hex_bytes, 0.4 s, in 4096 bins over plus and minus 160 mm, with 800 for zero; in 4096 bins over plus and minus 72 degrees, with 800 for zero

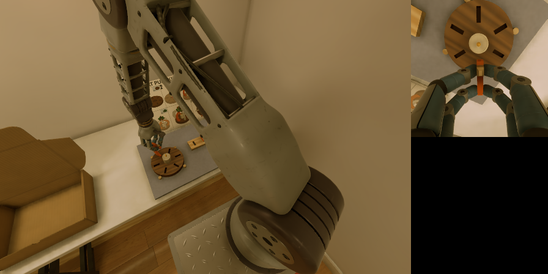R -239 610 447, 0 100 -1, -50 0 -86, 2, tips 19 -8 145, 18 10 146, -18 10 146, -18 -8 146. Base. Head -27 51. Camera 746, 0 78 63, 100 0 0

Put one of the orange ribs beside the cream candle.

800800800800800800F6C8006998DA800A1C983800A1D9838005FD969800800800800800
